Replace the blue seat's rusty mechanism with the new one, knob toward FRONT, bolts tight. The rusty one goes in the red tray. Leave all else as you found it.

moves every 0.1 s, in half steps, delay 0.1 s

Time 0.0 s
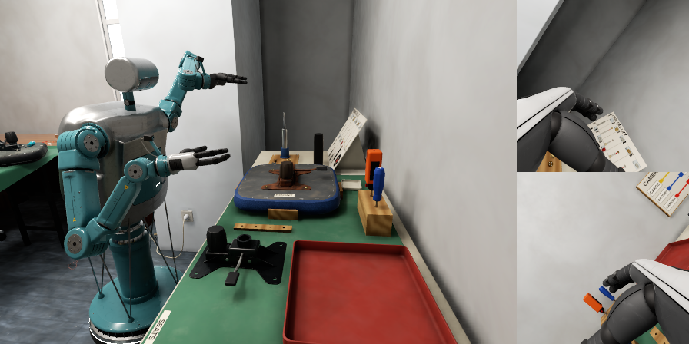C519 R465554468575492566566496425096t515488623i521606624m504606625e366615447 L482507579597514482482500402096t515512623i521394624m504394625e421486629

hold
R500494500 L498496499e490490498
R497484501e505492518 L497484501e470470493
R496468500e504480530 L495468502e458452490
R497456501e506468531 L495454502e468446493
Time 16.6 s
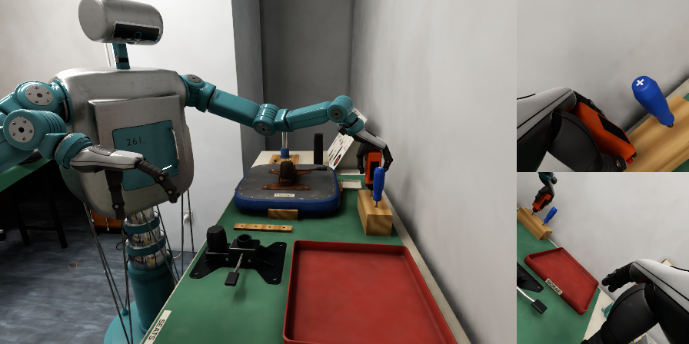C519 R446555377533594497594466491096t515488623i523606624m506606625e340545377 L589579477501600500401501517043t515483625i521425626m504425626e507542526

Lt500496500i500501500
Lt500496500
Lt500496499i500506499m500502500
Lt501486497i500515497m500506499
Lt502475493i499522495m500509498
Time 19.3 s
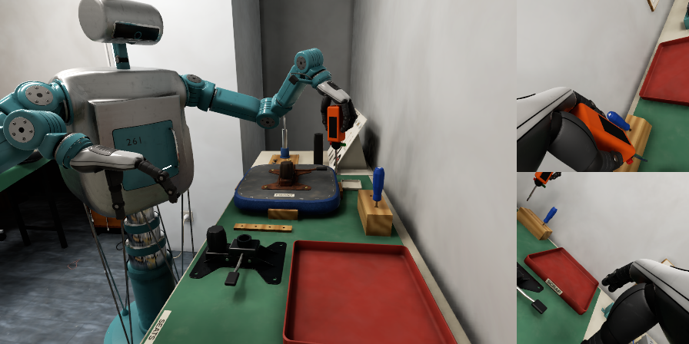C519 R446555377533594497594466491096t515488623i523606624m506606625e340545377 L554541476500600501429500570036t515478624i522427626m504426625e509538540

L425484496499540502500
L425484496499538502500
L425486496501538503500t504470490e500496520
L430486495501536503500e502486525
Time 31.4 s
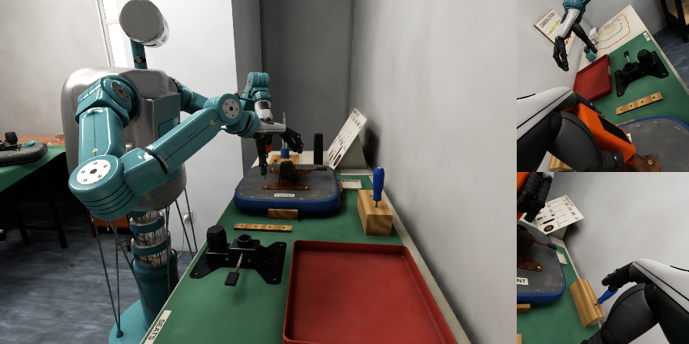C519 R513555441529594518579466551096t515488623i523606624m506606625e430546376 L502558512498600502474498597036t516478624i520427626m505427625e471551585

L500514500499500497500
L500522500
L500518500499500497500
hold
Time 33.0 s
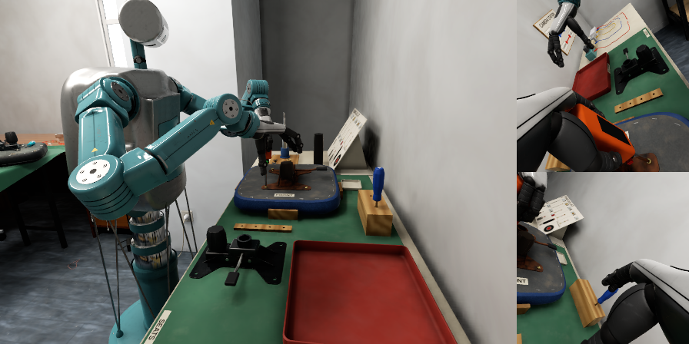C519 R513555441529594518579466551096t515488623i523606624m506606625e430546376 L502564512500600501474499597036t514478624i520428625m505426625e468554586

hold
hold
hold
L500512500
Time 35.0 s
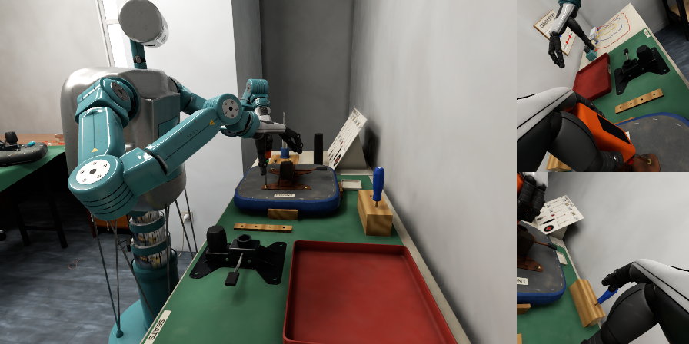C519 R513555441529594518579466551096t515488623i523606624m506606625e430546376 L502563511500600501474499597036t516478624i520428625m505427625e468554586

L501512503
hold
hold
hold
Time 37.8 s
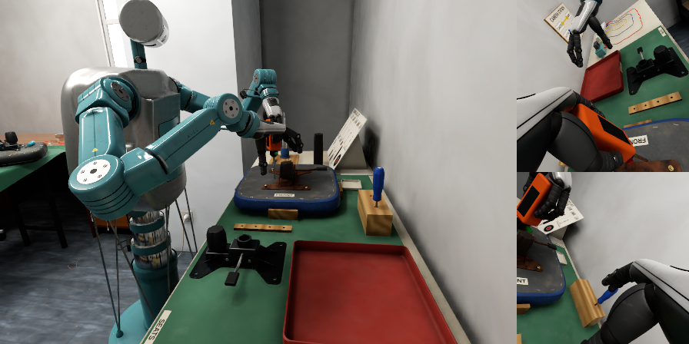C519 R513555441529594518579466551096t515488623i523606624m506606625e430546376 L515555506498600501465498594036t515478624i520428625m504427625e477545576

L594506491501482498500
L584508502501484498500
L568506508501486498500
L552504506499490497500
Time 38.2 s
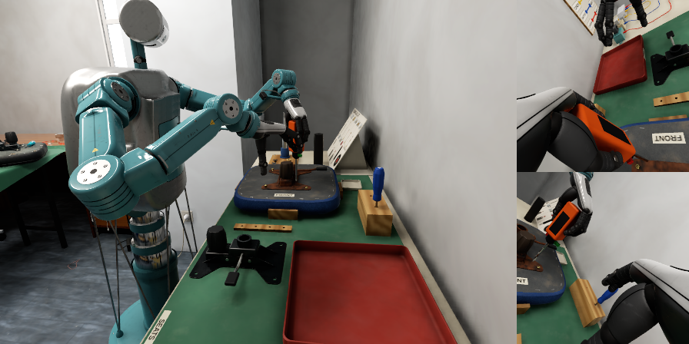C519 R513555441529594518579466551096t515488623i523606624m506606625e430546376 L534557504498600502454497589036t515478624i520428625m504427625e480539569

L530502502499494497500
hold
L502498501
hold
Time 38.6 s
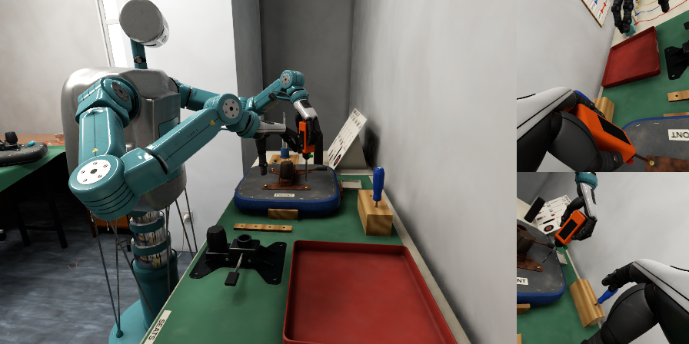C519 R513555441529594518579466551096t515488623i523606624m506606625e430546376 L539557505498600502451498587036t515478624i520428625m504427625e481538568

L499500502
L499514502
L498524504499500497500
hold
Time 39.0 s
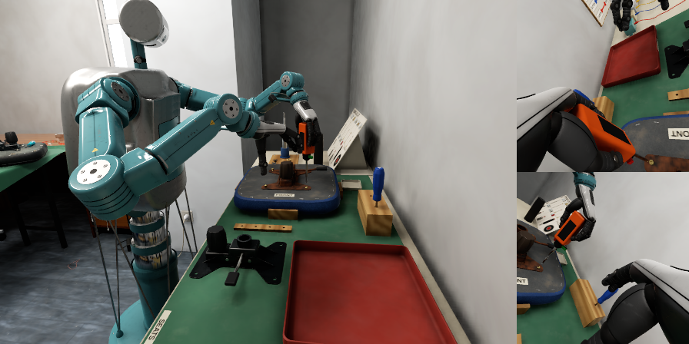C519 R513555441529594518579466551096t515488623i523606624m506606625e430546376 L539561505500600501451499587036t515478624i520428625m504427625e480540569

L499504502
L500502500
L500506500
L500508500
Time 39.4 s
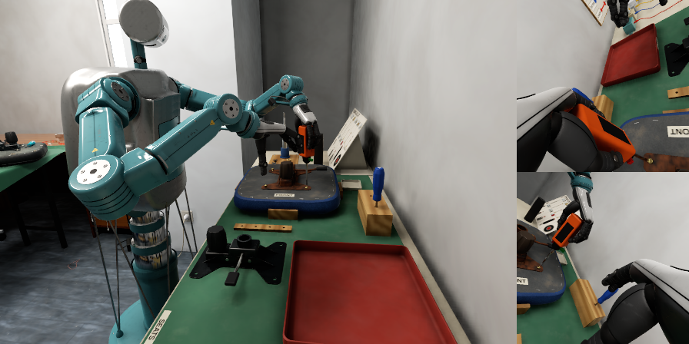C519 R513555441529594518579466551096t515488623i523606624m506606625e430546376 L539562505500600501451499587036t515478624i520428625m504427625e480541569

L498506499
L498506499
L500506500
L500506500
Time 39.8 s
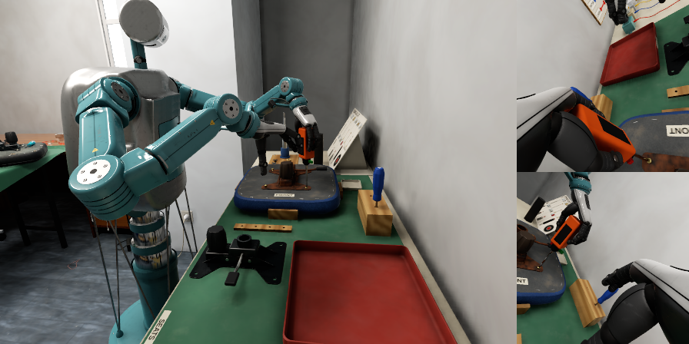C519 R513555441529594518579466551096t515488623i523606624m506606625e430546376 L539564505500600501451499587036t515478624i520428625m504427625e479542569

L500506500
L500510500
L500512500
hold
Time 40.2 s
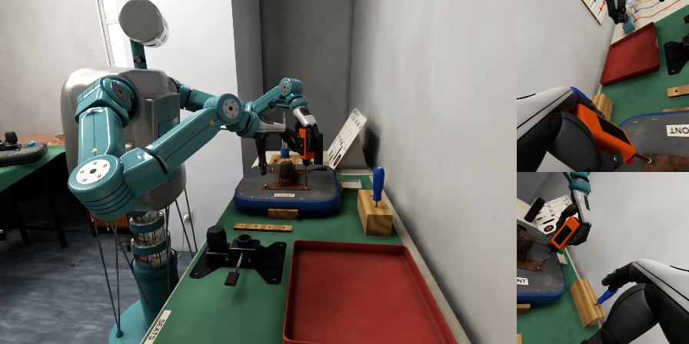C519 R513555441529594518579466551096t515488623i523606624m506606625e430546376 L539564505500600501451499587036t514478624i520428625m504426625e479542569

L499514502
hold
hold
hold
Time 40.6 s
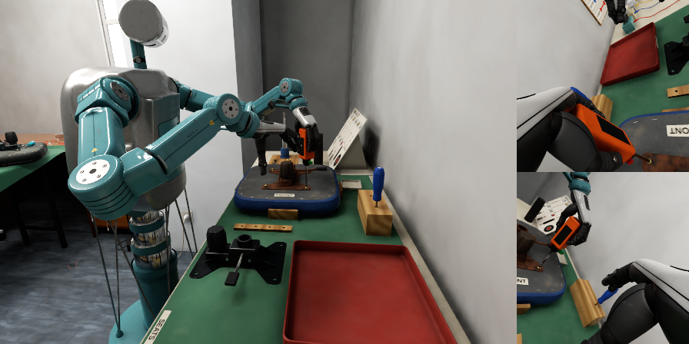C519 R513555441529594518579466551096t515488623i523606624m506606625e430546376 L539564505501600501451500587036t514478624i520428625m504426625e479542569

hold
hold
hold
hold
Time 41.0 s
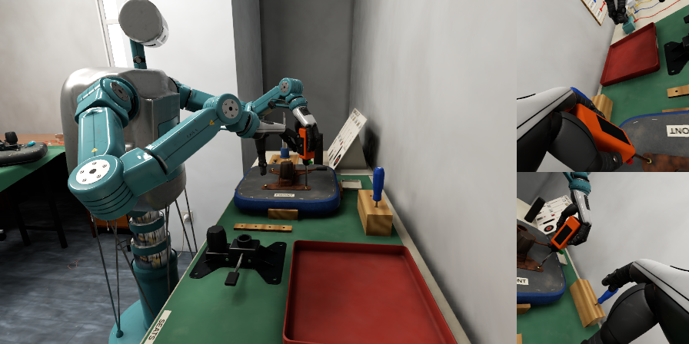C519 R513555441529594518579466551096t515488623i523606624m506606625e430546376 L539564505501600501451500587036t514478624i520428625m504426625e479542569

hold
hold
hold
hold
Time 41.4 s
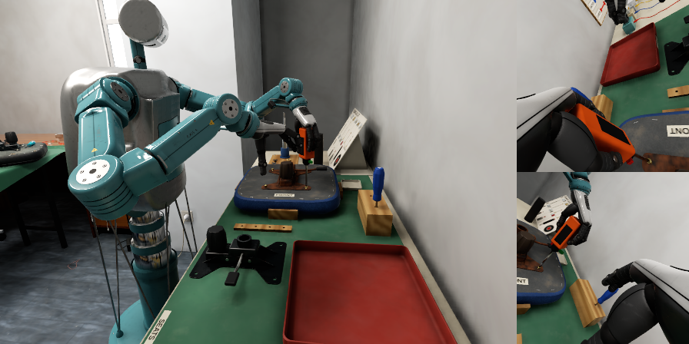C519 R513555441529594518579466551096t515488623i523606624m506606625e430546376 L539563505501600501451500587036t514478624i520428625m504426625e479542569

L499516502
hold
L501516503
hold
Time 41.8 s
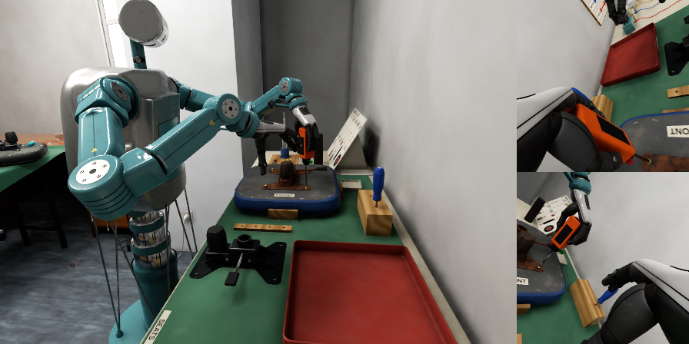C519 R513555441529594518579466551096t515488623i523606624m506606625e430546376 L539563505501600501451500587036t514478624i520428625m504426625e479542569

Lt505470491i500522494m499508498
L500516500
hold
L499516502
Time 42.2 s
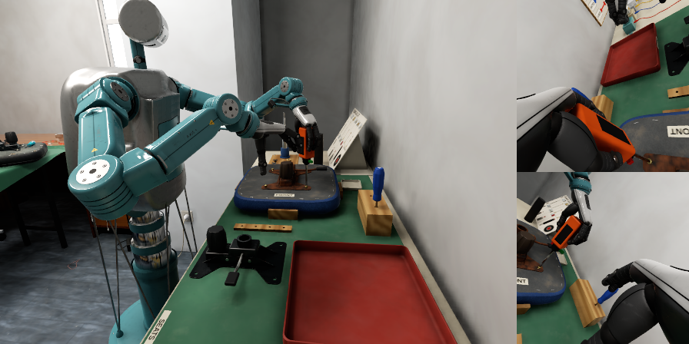C519 R513555441529594518579466551096t515488623i523606624m506606625e430546376 L539563505501600501451500587036t515478624i521428625m503427625e479542569

hold
hold
L501516503
hold
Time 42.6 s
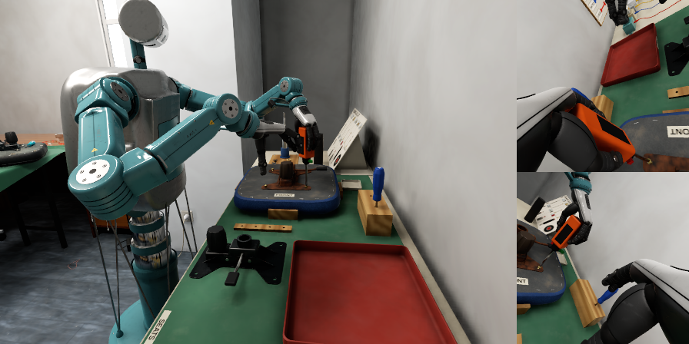C519 R513555441529594518579466551096t515488623i523606624m506606625e430546376 L539563505501600501451500587036t515478624i521428625m503427625e479542569

hold
hold
L499516502
hold
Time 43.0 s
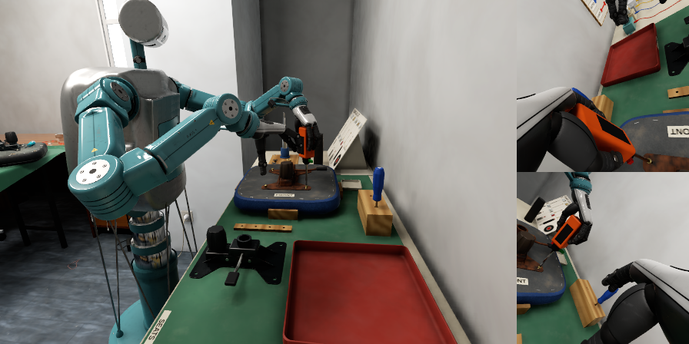C519 R513555441529594518579466551096t515488623i523606624m506606625e430546376 L539563505501600501451500587036t515478624i521428625m503427625e479542569

hold
hold
hold
hold
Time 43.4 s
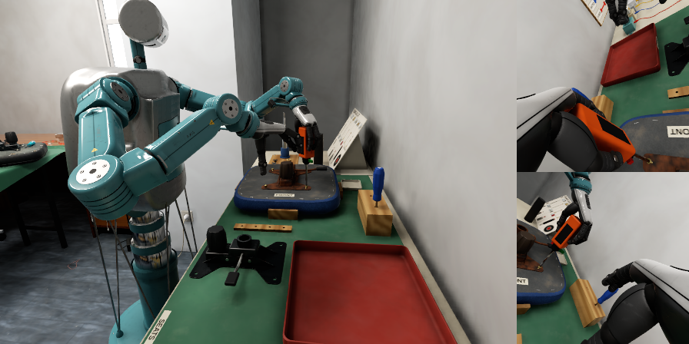C519 R513555441529594518579466551096t515488623i523606624m506606625e430546376 L539563505501600501451500587036t515478624i521428625m503427625e479542569

hold
hold
hold
hold
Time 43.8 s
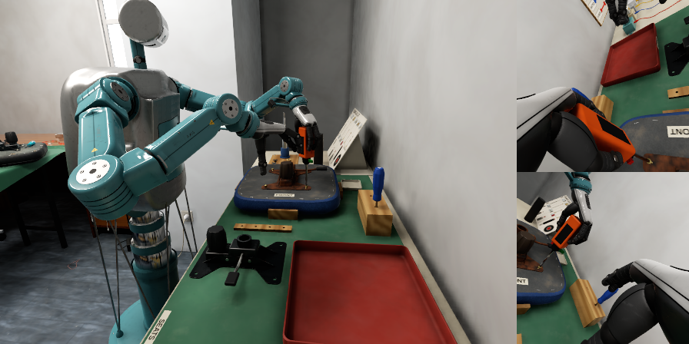C519 R513555441529594518579466551096t515488623i523606624m506606625e430546376 L539563505501600501451500587036t515478624i521428625m503427625e479542569

hold
hold
hold
L501492503
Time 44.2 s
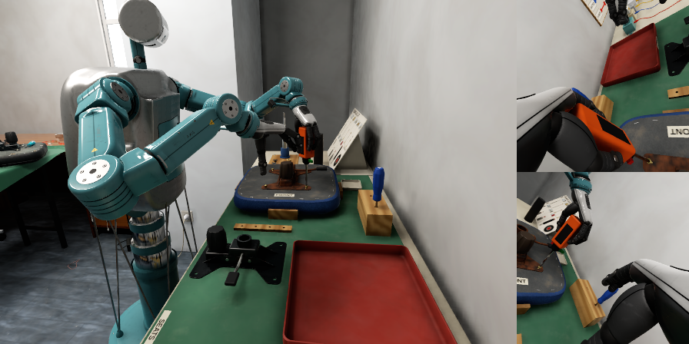C519 R513555441529594518579466551096t515488623i523606624m506606625e430546376 L539563505501600501451500587036t515478624i521428625m503427625e479542569

L502468505
L505450513500498500500
L509444530500496500500
L518452558502494501500
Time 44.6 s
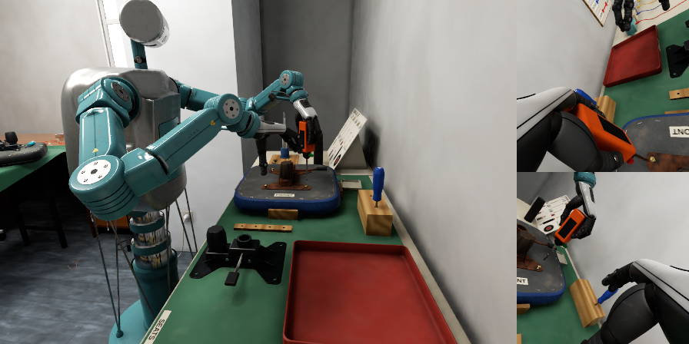C519 R513555441529594518579466551096t515488623i523606624m506606625e430546376 L540555508500600501450499586036t516478624i521427626m503427625e481537570

L526458584501492503500
L529462598499492502500
L526470601500492500500
L520496603502492501500
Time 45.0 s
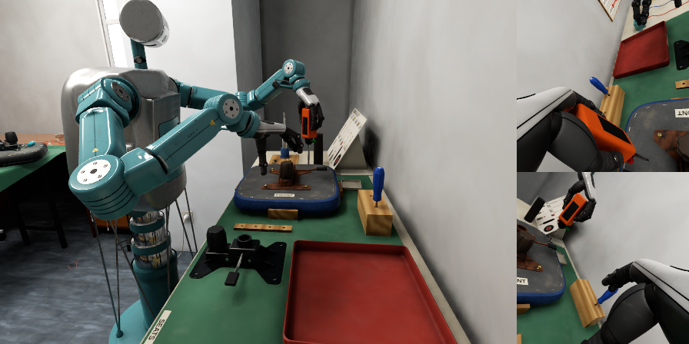C519 R513555441529594518579466551096t515488623i523606624m506606625e430546376 L546547527499600501445498583036t516478624i521427626m503427625e481532578

L512526601502492501500t502470491m501508498
L508542595500492500500
L507538584501492498500
L504530565502494501500
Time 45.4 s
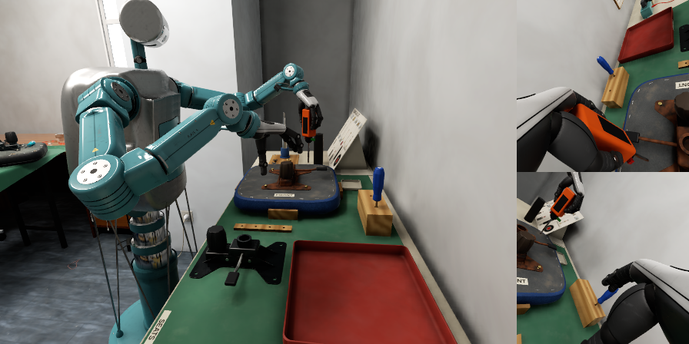C519 R513555441529594518579466551096t515488623i523606624m506606625e430546376 L548554548499600502440498580036t515478624i521427626m504426625e476536589

L502522549502496501500
L501512527
hold
L500498500
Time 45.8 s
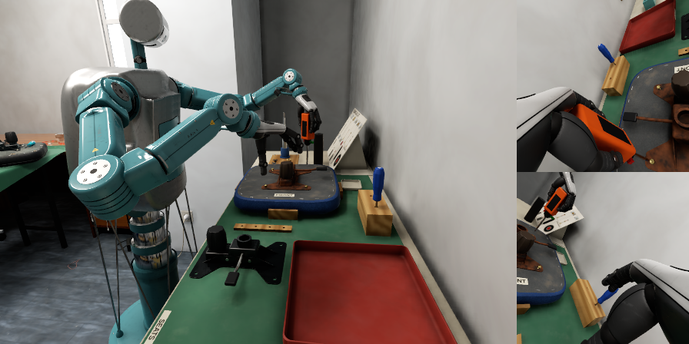C519 R513555441529594518579466551096t515488623i523606624m506606625e430546376 L548557554498600502439497579036t515478624i521427626m504426625e474537592

hold
L500500500
L498514499499500497500
L498524499498500495500
L498518499
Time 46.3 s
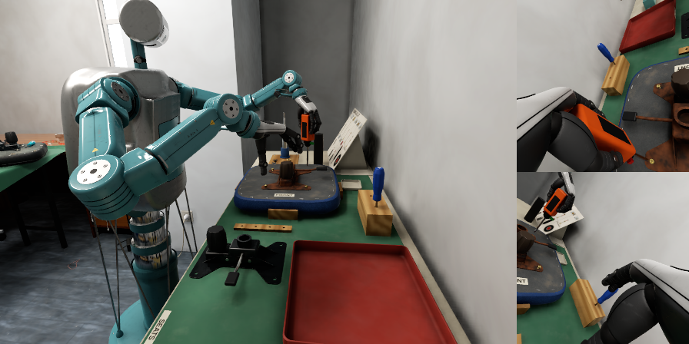C519 R513555441529594518579466551096t515488623i523606624m506606625e430546376 L548560554500600502439498579036t515478624i521427626m504426625e473539593

hold
L498502499
L498506499
L500508500
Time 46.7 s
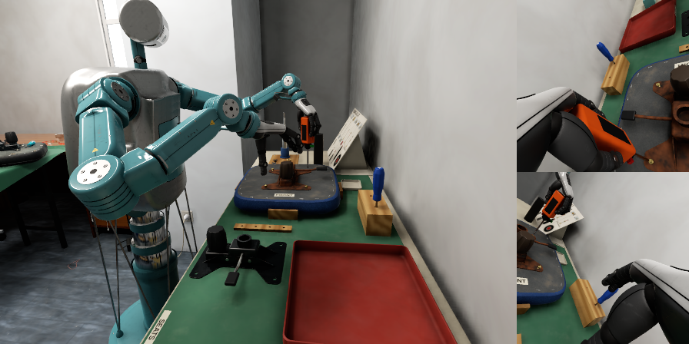C519 R513555441529594518579466551096t515488623i523606624m506606625e430546376 L548562554500600502439499579036t515478624i521427626m504426625e472540593

L500506500
L500506500
L500506500
L500506500
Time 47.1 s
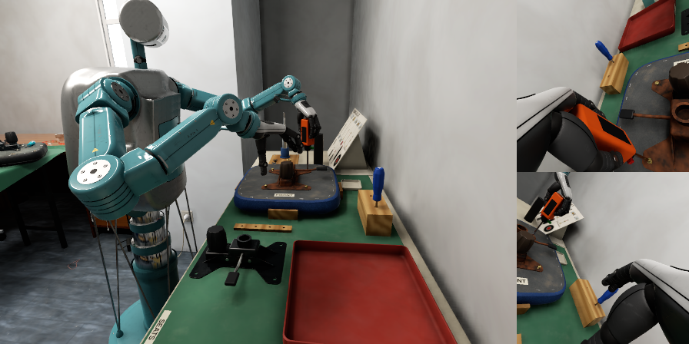C519 R513555441529594518579466551096t515488623i523606624m506606625e430546376 L548563554500600501439499579036t515478624i521427626m504426625e472541593

L500508500
L500510500
L500512500
L500514500
hold
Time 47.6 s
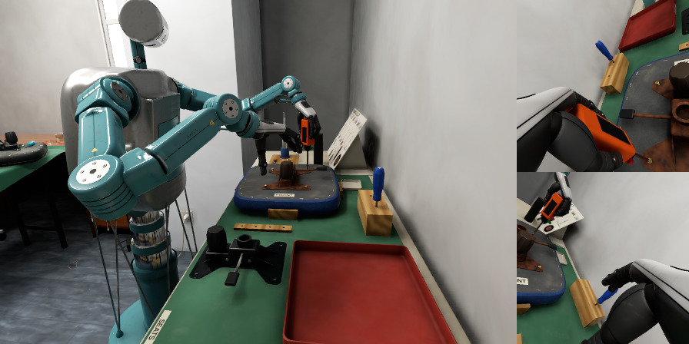C519 R513555441529594518579466551096t515488623i523606624m506606625e430546376 L548563554501600501439500579036t514478624i521428626m504426625e472541593

hold
L499516502
hold
hold
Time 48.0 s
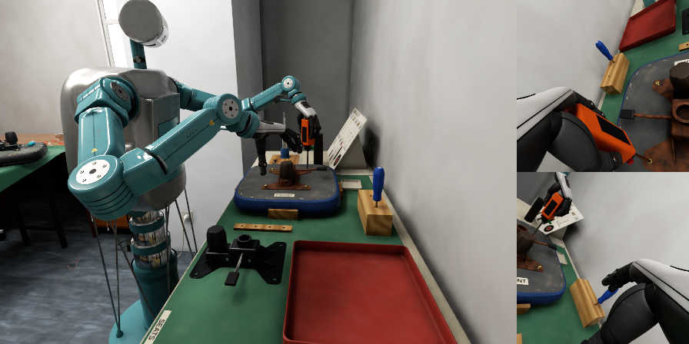C519 R513555441529594518579466551096t515488623i523606624m506606625e430546376 L548563554501600501439500579036t514478624i521428626m504426625e472541593

hold
hold
L500514500t505470491m500509497
hold
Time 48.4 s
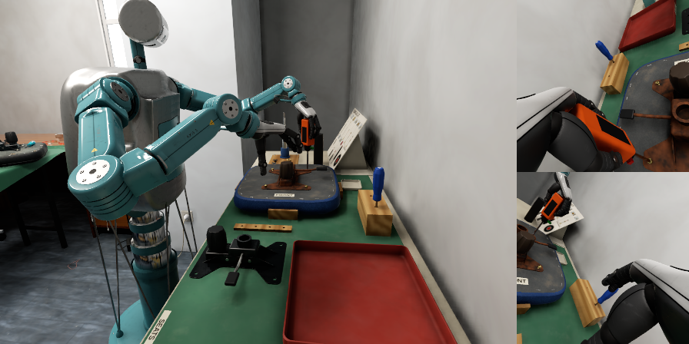C519 R513555441529594518579466551096t515488623i523606624m506606625e430546376 L548564554501600501439500579036t514478624i521428626m504426625e472541593

L499514502
hold
hold
hold
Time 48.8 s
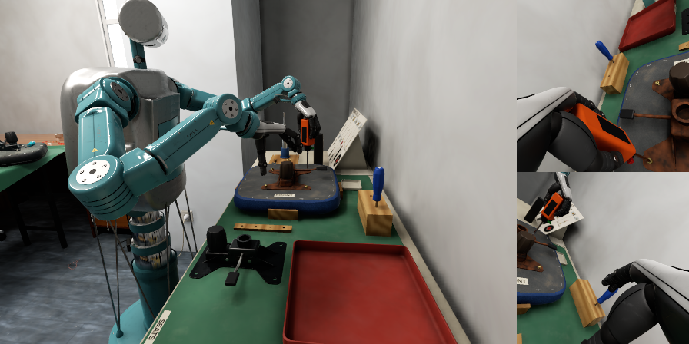C519 R513555441529594518579466551096t515488623i523606624m506606625e430546376 L548563554501600501439500579036t515478624i521428626m504427625e472541593

hold
hold
hold
hold
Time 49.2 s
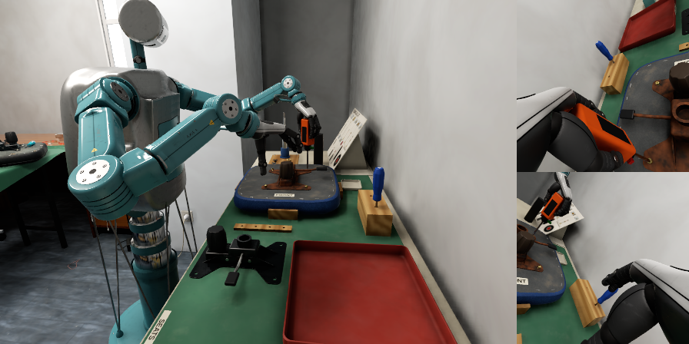C519 R513555441529594518579466551096t515488623i523606624m506606625e430546376 L548563554501600501439500579036t515478624i521428626m504427625e472541593

hold
hold
hold
hold
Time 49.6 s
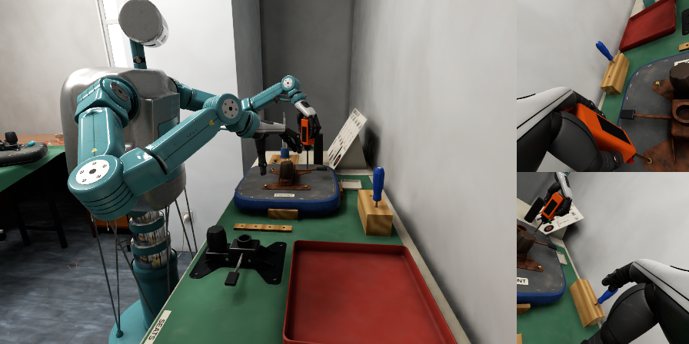C519 R513555441529594518579466551096t515488623i523606624m506606625e430546376 L548563554501600501439500579036t515478624i521428626m504427625e472541593

hold
L500516500
hold
hold
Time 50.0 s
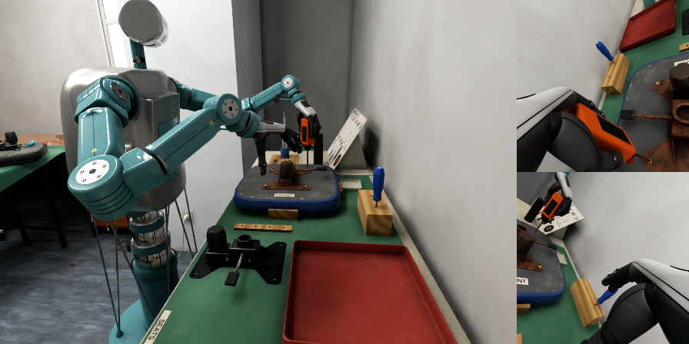C519 R513555441529594518579466551096t515488623i523606624m506606625e430546376 L548563554501600501439500579036t515478624i521427626m504427625e472541593

hold
hold
L499516502
hold
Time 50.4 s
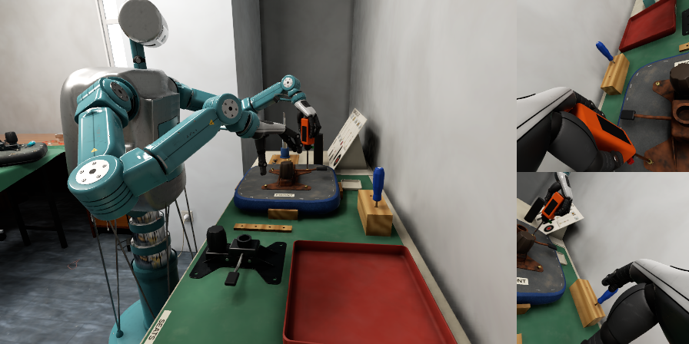C519 R513555441529594518579466551096t515488623i523606624m506606625e430546376 L548563554501600501439500579036t515478624i521427626m504427625e472541593

hold
hold
hold
hold
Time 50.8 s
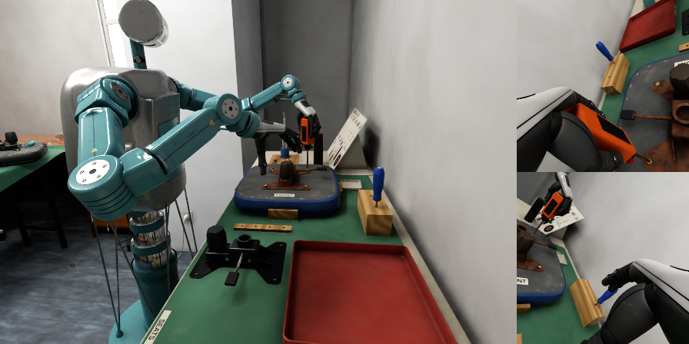C519 R513555441529594518579466551096t515488623i523606624m506606625e430546376 L548563554501600501439500579036t516478624i521427626m504427625e472541593

hold
hold
hold
hold
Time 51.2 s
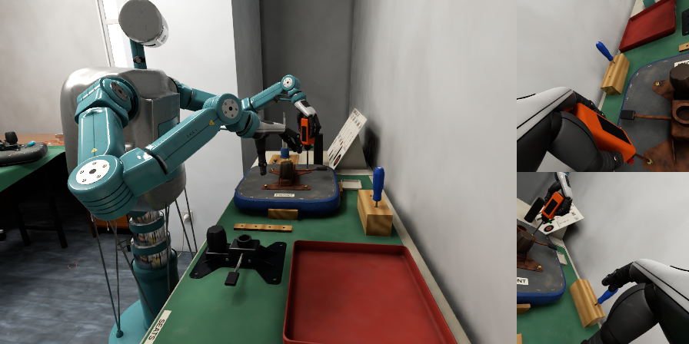C519 R513555441529594518579466551096t515488623i523606624m506606625e430546376 L548563554501600501439500579036t516478624i521427626m504427625e472541593

hold
hold
hold
hold
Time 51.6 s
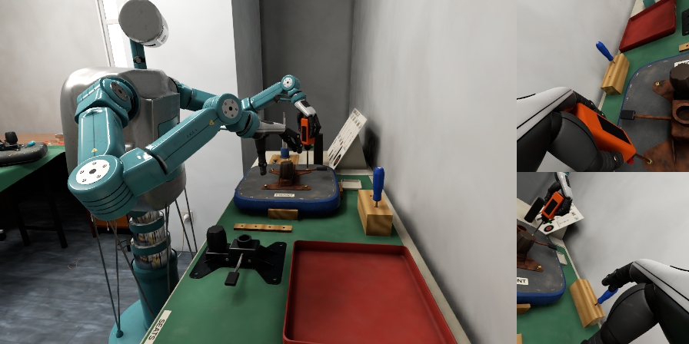C519 R513555441529594518579466551096t515488623i523606624m506606625e430546376 L548563554501600501439500579036t516478624i521427626m504427625e472541593

hold
R505504518t500502501i500494501m500497500 L501498503
R507508538t500508501i500489501m500492500 L501480503
R508510556t500512501i501493501m500488500 L502466501
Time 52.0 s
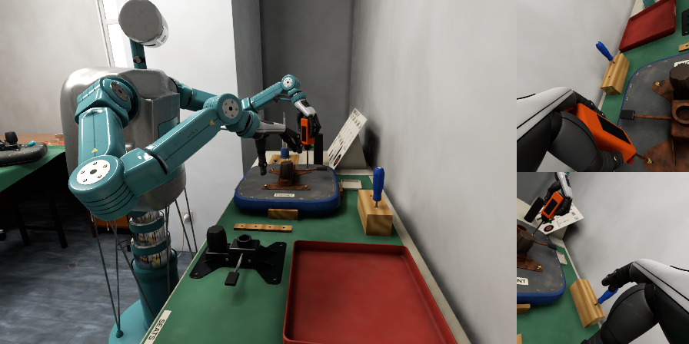C519 R513556443529594518579466551096t515489623i523601625m506604625e432548378 L548562554500600502439499579036t516478624i521427626m504427625e473540593

R506510566t500511501i501495500m500490500 L498460499
R508514582i500496500m500495500 L498456499
R510518596t500497500i500499500m500499500 L499454502t502470490
R514520602t500506501i499494501m500494500 L492450509498498499500
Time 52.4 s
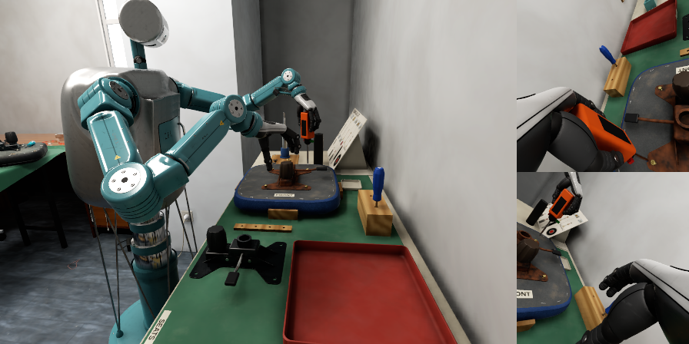C519 R515558458529594518579466551077t515502626i524593626m506594625e443555389 L548554554500600502439499579036t516478624i521427626m504427625e474536592

R511518603t500499499i500499500m500499500 L479450519495494498500
R511518603t500499499 L466456529493492495500
R511518603t500496498 L456466535493492495500
R511520603500498500500t500500499 L452478540493490495500
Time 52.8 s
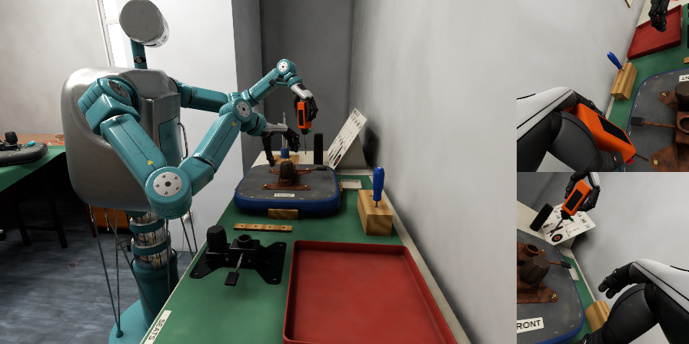C519 R518562480528594518579466551077t515500625i524592626m506592625e453561407 L543544558503600498435503576036t515478624i521427626m504427625e470536599

R512520601500494500500t500508501i500496500m500495500 L450482544492490492500
R512516591501484498500t500501500i500500499m501500500 L448486543492490492500
R510514577501472498500i500501500m500501500 L448486543492490494500
R509512559501464498500t500497499 L449486541492490494500
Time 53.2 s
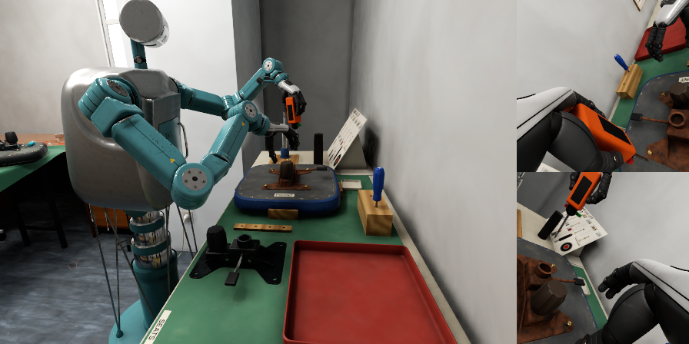C519 R520567503526594521573466559074t515502625i524591625m507591625e459562420 L531541568510599493430512570036t515478624i521428626m504427625e459540610

R507510543500462500500 L451486542492490494500
R506506531502462501500 L452488540492490494500
R507504525502462501500 L455488537493490495500
R506504520502464501500 L462490531495492496500
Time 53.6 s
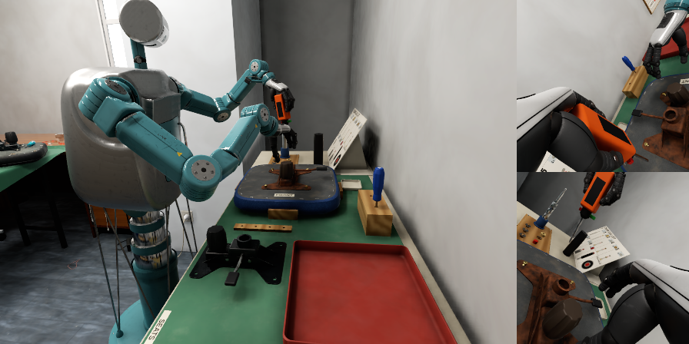C519 R522568510519594527554466577076t515501624i524592626m506592625e464558422 L521538577515598488425519564036t515478624i521428626m504427625e447541619

R506504520500464500500 L466490527495494496500
R506506520500464500500 L472492525495494498500
R506504520500462500500 L475492522496494498500
R506504520502462501500 L479494517496496498500
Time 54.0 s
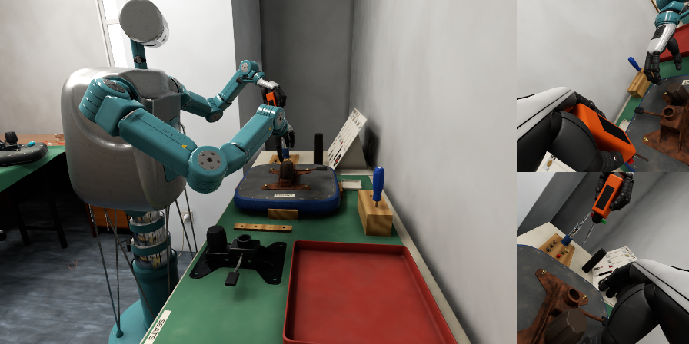C519 R523569515512594531535467588076t515501624i524592626m506592625e468553425 L516537581518597485423523560036t515478624i521428626m504427625e439542624

R505504518503466499500 L483494514
R503502512501478498500 L490496509499498497500
R500500504
L500498500500500500500
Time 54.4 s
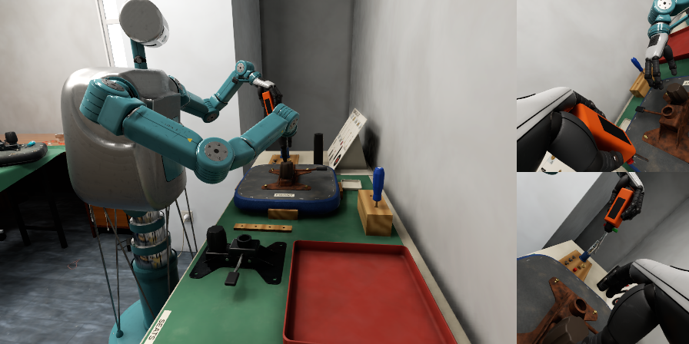C519 R523570518506594534516466593076t515501624i524592626m506592625e470550430 L513536584520597485422525558036t515478624i521428626m504427625e435543625

hold
hold
R500520500
R500542500 L498498499
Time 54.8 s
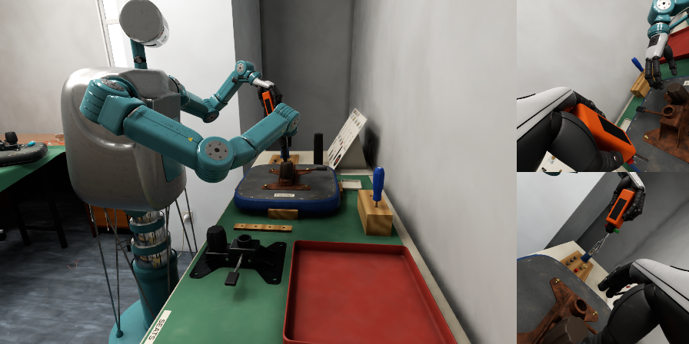C519 R523570518506594534516466593076t515501624i524592626m506592625e470551430 L513536584520597484423525558036t515478624i521428626m504427625e436542625

R501558498499498502500
R501560498
R500554500
R497544501
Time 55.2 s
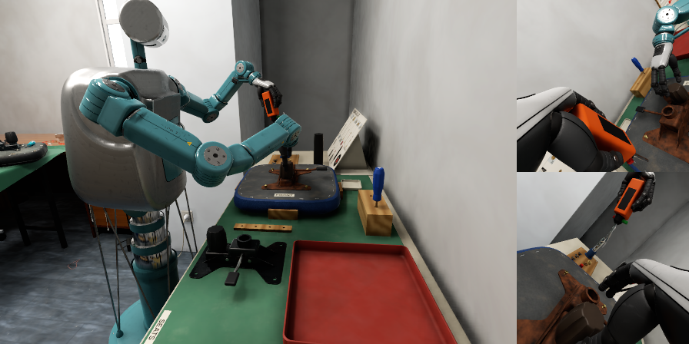C519 R523582518505594533516466593076t515501624i524592626m506592625e467555432 L513536583520597485422525558036t515478624i521428626m504427625e436542625

R498534499
R500526500
R500514500
hold
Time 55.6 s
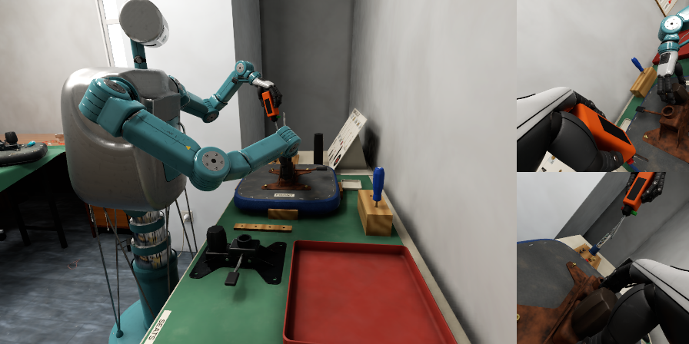C519 R523588518505594533516466593076t515501624i524592626m506592625e466558433 L513536583520597485422525558036t515478624i521428626m504427625e436542625

hold
hold
Rt500506500i500496500m500495500
hold
Rt500506500i500496500m500495500
